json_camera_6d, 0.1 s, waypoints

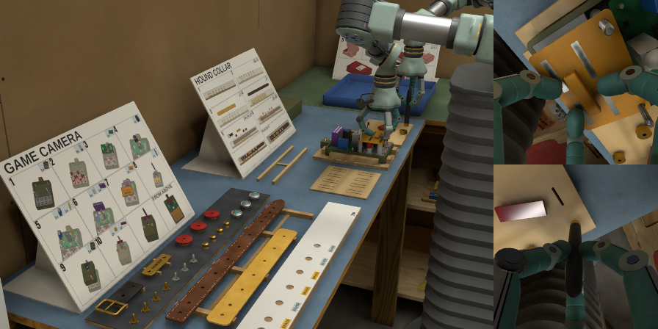R 525 -204 1970, 1 93 38, 99 -5 9, 10, tips 0 -14 146, 10 6 146, -12 6 146. L 384 -79 1735, 2 93 36, -91 -13 40, 33, tips 0 30 133, 19 -11 133, -19 -11 132. Base. Camera 663, 0 -92 -38
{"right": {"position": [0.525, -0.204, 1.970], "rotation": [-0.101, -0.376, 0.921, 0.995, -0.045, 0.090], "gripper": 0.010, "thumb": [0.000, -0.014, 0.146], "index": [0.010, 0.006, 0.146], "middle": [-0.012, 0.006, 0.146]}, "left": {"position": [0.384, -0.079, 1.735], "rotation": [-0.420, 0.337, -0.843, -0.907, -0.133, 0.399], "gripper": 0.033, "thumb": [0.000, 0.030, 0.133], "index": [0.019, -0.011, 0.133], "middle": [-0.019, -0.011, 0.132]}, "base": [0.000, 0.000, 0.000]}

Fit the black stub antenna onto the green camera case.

{"right": {"position": [0.525, -0.204, 1.970], "rotation": [-0.098, -0.374, 0.922, 0.995, -0.041, 0.089], "gripper": 0.000, "thumb": [0.000, 0.000, 0.138], "index": [-0.006, -0.004, 0.135], "middle": [0.005, -0.003, 0.135]}, "left": {"position": [0.376, -0.096, 1.716], "rotation": [-0.419, 0.346, -0.839, -0.908, -0.136, 0.397], "gripper": 0.033, "thumb": [0.000, 0.029, 0.133], "index": [0.019, -0.012, 0.132], "middle": [-0.019, -0.011, 0.133]}, "base": [0.000, 0.000, 0.000]}
